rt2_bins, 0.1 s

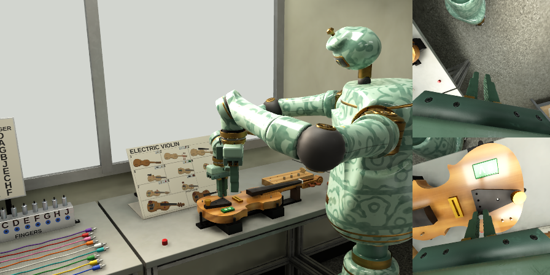R 530 -170 105, -1 1 -100, 77 64 0, 10. L 420 300 314, -1 0 -100, -7 100 0, 13. Base. Camera 292 1284 684, 19 -95 -23, -98 -19 -3

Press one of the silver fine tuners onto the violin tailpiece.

0 128 128 126 128 128 128 255 128 128 128 128 128 128 225 128 128 128
